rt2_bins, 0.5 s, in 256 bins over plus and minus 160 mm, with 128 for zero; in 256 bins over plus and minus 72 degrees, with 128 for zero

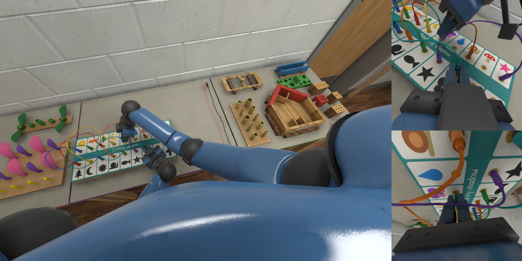R 472 285 75, -11 49 -87, -98 -22 0, 11. L 395 176 72, 74 46 -50, 54 -84 0, 11. Base. Camera 92 -13 769, 45 -9 -89, -20 -98 0

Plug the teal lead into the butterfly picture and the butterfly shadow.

0 128 128 123 128 128 128 255 128 129 123 128 128 128 255 128 128 128
